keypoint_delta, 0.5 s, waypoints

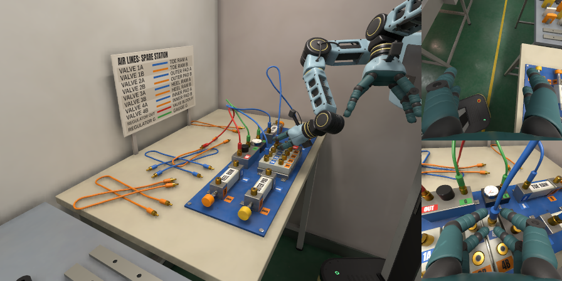R 262 413 915, -50 59 64, 74 -9 66, 19, tips 19 -14 130, 19 22 131, -19 10 131, -19 -12 130. L 388 185 571, -23 77 -60, -94 0 35, 112, tips 19 66 131, 19 -66 131, -19 -66 131, -19 66 131. Base. Camera 495, -1 40 92, 100 2 0

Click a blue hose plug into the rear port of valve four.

R511471537496540423486546443t500495501i500498500m500508500r500494501 L501500500499500500499500500 B500500500
